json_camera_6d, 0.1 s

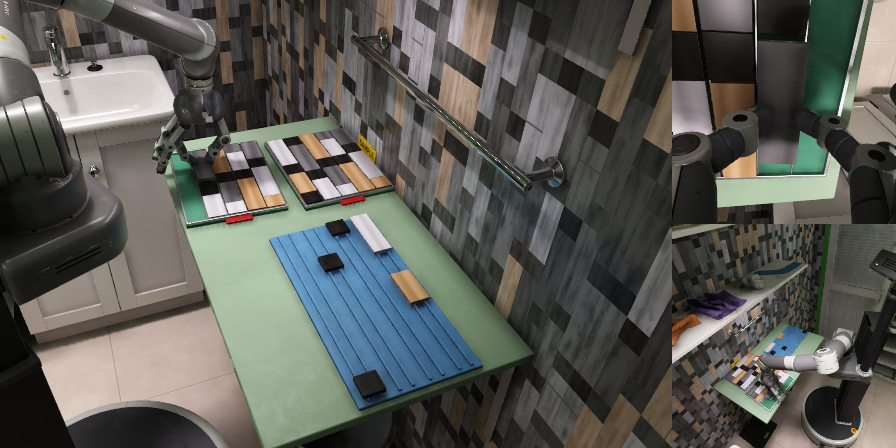R -323 -162 1423, -11 80 59, -93 12 -34, 17, tips 0 -21 176, 30 95 176, 0 19 179, -30 97 176. Base. Camera 818, 3 -79 -62
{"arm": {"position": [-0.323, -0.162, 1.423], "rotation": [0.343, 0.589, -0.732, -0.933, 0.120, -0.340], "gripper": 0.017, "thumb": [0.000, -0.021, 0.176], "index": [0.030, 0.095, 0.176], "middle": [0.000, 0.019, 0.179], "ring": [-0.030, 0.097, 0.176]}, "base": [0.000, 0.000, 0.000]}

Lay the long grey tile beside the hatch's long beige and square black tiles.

{"arm": {"position": [-0.323, -0.160, 1.423], "rotation": [0.339, 0.592, -0.731, -0.934, 0.116, -0.339], "gripper": 0.002, "thumb": [0.000, -0.009, 0.171], "index": [0.030, 0.095, 0.176], "middle": [0.000, 0.000, 0.171], "ring": [-0.030, 0.097, 0.176]}, "base": [0.000, 0.000, 0.000]}
